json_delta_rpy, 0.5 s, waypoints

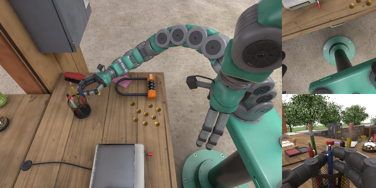R 840 -317 122, 75 65 6, 65 -76 0, 7, tips 0 -12 145, 12 12 146, -12 12 147. L 436 -14 324, 0 0 -100, -46 -89 0, 126, tips 0 75 145, 12 -74 147, -12 -74 147. Camera 639 175 705, -8 -60 -79, -99 13 0

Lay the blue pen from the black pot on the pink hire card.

{"right": {"position": {"x": -2.9, "y": -3.7, "z": 39.8}, "grip": 0.00, "thumb": {"thumb_x": 0.0, "thumb_y": 7.8, "thumb_z": -3.5}, "index": {"index_x": 0.0, "index_y": -6.9, "index_z": -2.8}, "middle": {"middle_x": 0.0, "middle_y": -6.9, "middle_z": -2.9}}, "left": {"position": {"x": -0.1, "y": -0.1, "z": -0.1}}}
